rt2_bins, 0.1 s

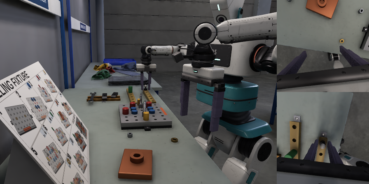R 226 -508 37, 0 0 -100, -95 31 0, 36. L 451 272 128, 0 0 -100, 0 -100 0, 128. Base. Camera 895 758 372, -42 -87 -25, -90 43 2

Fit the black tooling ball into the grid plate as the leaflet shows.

0 128 128 128 128 128 128 255 128 128 128 128 128 128 0 128 128 128
